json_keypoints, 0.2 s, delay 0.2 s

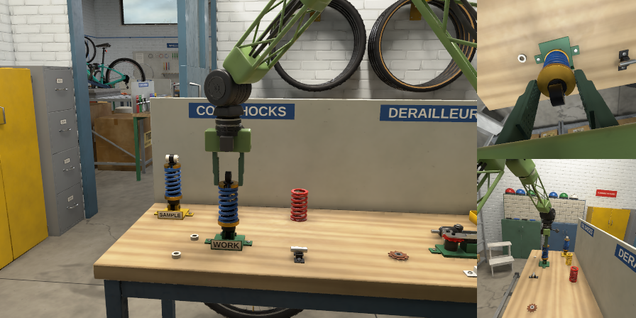R 805 165 161, 0 -1 -100, -73 -68 0, 50. Base. Camera 86 773 429, 73 -65 -21, -67 -75 0
{"arm": {"points": [804.5, 165.5, 280.6, 830.2, 188.8, 160.5, 779.0, 140.9, 160.7]}, "base": [0.0, 0.0, 0.000]}

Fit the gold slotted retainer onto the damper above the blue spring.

{"arm": {"points": [801.3, 169.5, 280.5, 832.0, 197.8, 160.4, 770.5, 140.2, 160.7]}, "base": [0.1, 0.1, 0.000]}
